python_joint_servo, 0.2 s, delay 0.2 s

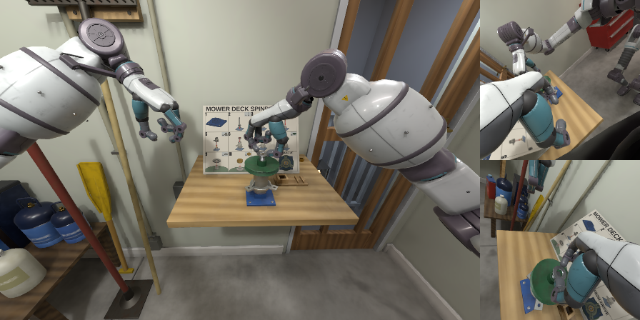R joints 109 41 -44 113 -103 90 -163, 712 -95 168, 2 2 -100, 71 70 3, 15, tips 24 32 134, 26 80 136, 9 55 83. L joints 119 43 -50 92 117 -103 -48, 696 187 219, 1 0 -100, 28 96 0, 24, tips 24 -28 133, 25 -89 135, 9 -54 93. Torso joints 284. Camera 268 -4 381, 88 -4 -47, -5 -100 0
right.servo_j([1.900, 0.721, -0.772, 1.969, -1.795, 1.563, -2.839])
right.gripper.move(0.015)
right.move_thumb(0.024, 0.032, 0.134)
right.move_index(0.026, 0.080, 0.136)
right.move_middle(0.009, 0.055, 0.083)
left.servo_j([2.076, 0.758, -0.869, 1.597, 2.049, -1.799, -0.832])
left.gripper.move(0.024)
left.move_thumb(0.024, -0.028, 0.133)
left.move_index(0.025, -0.089, 0.135)
left.move_middle(0.009, -0.054, 0.093)
torso.move(0.284)

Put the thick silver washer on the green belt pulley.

right.servo_j([1.878, 0.728, -0.778, 1.981, -1.809, 1.546, -2.840])
right.gripper.move(0.011)
right.move_thumb(0.023, 0.034, 0.133)
right.move_index(0.027, 0.076, 0.134)
left.move_thumb(0.024, -0.027, 0.133)
left.move_middle(0.009, -0.055, 0.092)
